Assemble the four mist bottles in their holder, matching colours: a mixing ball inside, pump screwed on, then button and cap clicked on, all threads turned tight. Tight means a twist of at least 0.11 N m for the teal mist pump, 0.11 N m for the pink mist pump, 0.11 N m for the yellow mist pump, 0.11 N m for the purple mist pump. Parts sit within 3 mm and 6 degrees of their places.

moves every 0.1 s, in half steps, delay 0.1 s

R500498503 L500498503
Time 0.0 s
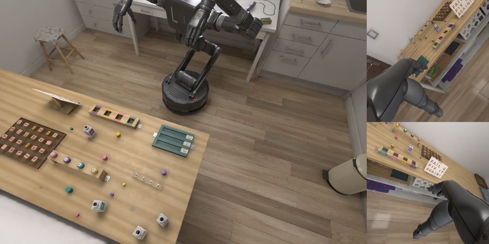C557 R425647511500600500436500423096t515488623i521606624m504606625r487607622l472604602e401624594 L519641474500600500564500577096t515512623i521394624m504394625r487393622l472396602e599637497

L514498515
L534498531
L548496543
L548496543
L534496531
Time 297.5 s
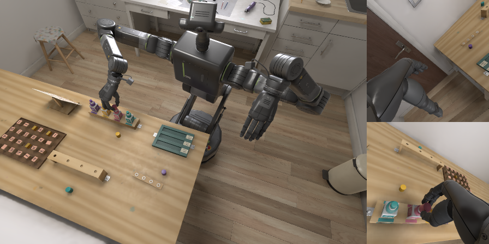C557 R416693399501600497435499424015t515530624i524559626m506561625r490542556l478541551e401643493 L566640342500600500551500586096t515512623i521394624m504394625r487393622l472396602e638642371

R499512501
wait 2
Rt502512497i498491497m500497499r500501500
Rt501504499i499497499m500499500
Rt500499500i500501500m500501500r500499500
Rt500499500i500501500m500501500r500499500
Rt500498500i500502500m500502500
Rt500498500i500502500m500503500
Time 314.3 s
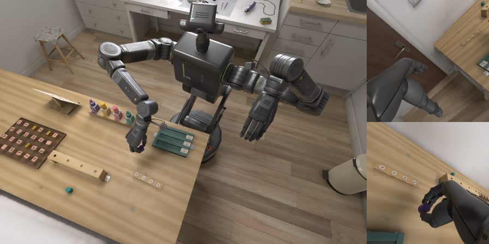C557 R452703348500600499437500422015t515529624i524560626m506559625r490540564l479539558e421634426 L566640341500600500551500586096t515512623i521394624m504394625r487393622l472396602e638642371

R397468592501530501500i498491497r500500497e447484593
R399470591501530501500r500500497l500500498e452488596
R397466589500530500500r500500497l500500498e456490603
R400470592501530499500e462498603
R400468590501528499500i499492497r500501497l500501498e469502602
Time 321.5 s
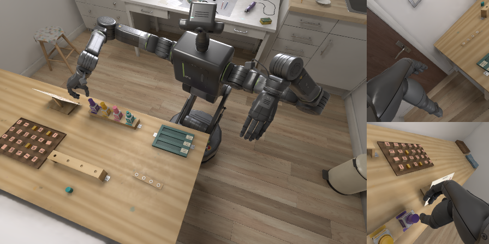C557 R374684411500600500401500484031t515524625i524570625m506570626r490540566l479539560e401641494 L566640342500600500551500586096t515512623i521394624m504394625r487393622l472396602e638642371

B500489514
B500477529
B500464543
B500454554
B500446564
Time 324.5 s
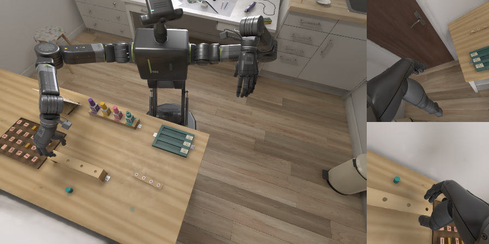C557 R369688334500600501443501418042t515518625i523575625m506575626r490540566l479539560e353638427 L563640391500600500501500600096t515512623i521394624m504394625r487393622l472396602e612642453

R528548389497460500500
R528554392497460500500
R525564406497466500500
R521570423497472500500
R512566454499482501500e546542455
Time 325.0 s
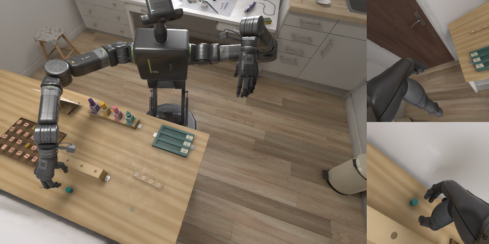C557 R375699308500600501471501404042t515518625i523575625m506575626r490540566l479539560e367646407 L564640391500600500501500600096t515512623i521394624m504394625r487393622l472396602e612642453

R504550480
R499528499
hold
hold
hold
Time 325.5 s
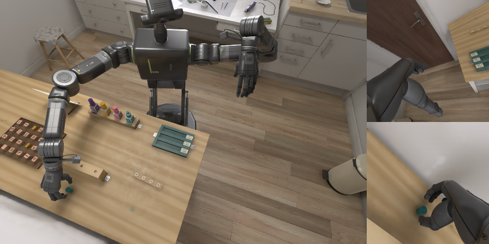C557 R377712300499600500482500402042t515518625i523575625m506575626r490540566l479539560e373652401 L564640392500600500502500600096t515512623i521394624m504394625r487393622l472396602e612642453

R494514503t500504500i500497500m500497500
R488528505499500499500t500506500i500495500m500494500
R488534505t500506500i500495500
R493526504t500505500i500495500m500494500
R499514501t500505500i500495500m500494500
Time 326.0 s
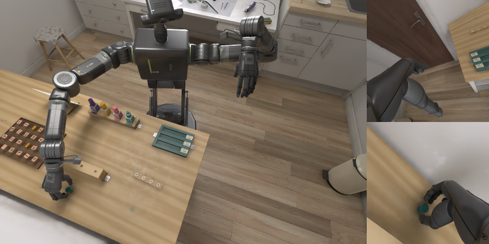C557 R376717300500600500482500402032t515523625i523571625m506570626r490540566l479539560e372655402 L564640391500600500501500600096t515512623i521394624m504394625r487393622l472396602e612642453

Rt500505500i500495500m500494500
R501498501t500505500i500495500m500494500
Rt500505500i500495500m500494500
Rt500505500i500495500m500494500
R499494501t500501499i500499500m500498499
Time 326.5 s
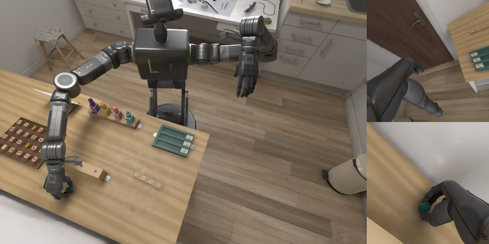C557 R376719300500600500482500402019t515530625i523564626m506562626r490540566l479539560e372656402 L564640391500600500502500600096t515512623i521394624m504394625r487393622l472396602e612642453

R499474501t501507498i500498499m500497498r500500499l500500499
R500446503t501513496i499496498m500495497r500500497l500500498
R505414512500494500500t501517495i499493498m500493497l501500497
R515398527500486500500t501515496r500500497e476448525
R533406556500470500500m500493497r500500497l501501497
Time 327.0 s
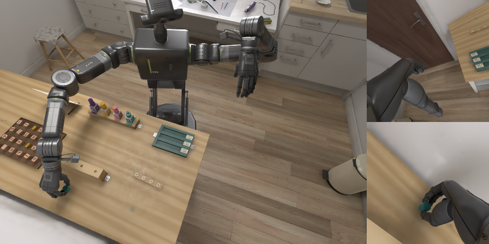C557 R376710301500600500483500401016t515531624i524563625m506560625r490540564l479539558e371652403 L564640391500600500502500600096t515512623i521394624m504394625r487393622l472396602e612642453

R552428586500456500500
R561456604500446500500r500500497l500500498
R566468610501440499500r500501497l500500498
R568476612501438499500e449502566
R572478613501438499500r500501497l500501498e458502561
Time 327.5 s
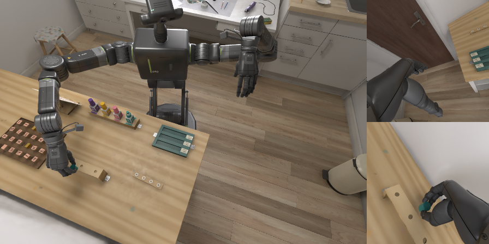C557 R387694318499600499514499401015t515532624i524563626m506560625r490540560l479539554e357645418 L564640392500600500502500600096t515512623i521394624m504394625r487393622l472396602e612642453

R572480613501438499500e465504554
R572478616503438500500
R571478615503438500500i499492497r500501499l500501499
R569480613501438499500
R572480613501438499500
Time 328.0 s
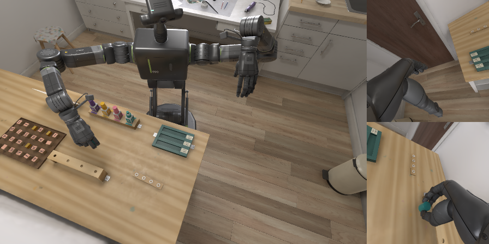C557 R406688348499600499566500425015t515532624i524563625m506560625r490541557l478541552e349646431 L564640392500600500502500600096t515512623i521394624m504394625r487393622l472396602e612642453

R569480613501438499500r500501499l500501499e491502517
R571480612503438500500e494496508
R571482612501438499500e500494503
R569488607501440499500e502496493
R563498600503446500500e505498487
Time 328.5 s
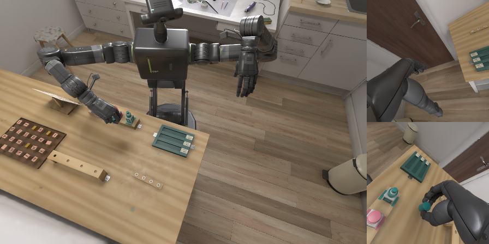C557 R424684376499600499595500469015t515531624i524562625m506560625r490543556l478542551e346647436 L564640392500600500502500600096t515512623i521394624m504394625r487393622l472396602e612642453

R545514573504460499500e503502486
R527524543503476497500e503504492
R511520517501490499500
hold
hold
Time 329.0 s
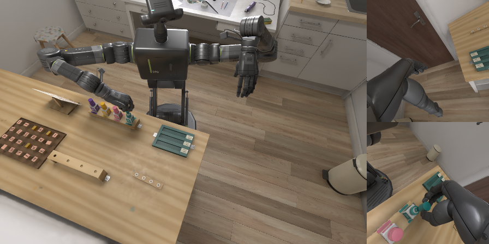C557 R433686392500600500600500498015t515531624i524562625m506560625r490543556l478542551e347647434 L564640392500600500501500600096t515512623i521394624m504394625r487393622l472396602e612642453

hold
R497504503
R496512504t502514495
R496520504
R497522503
R499522501
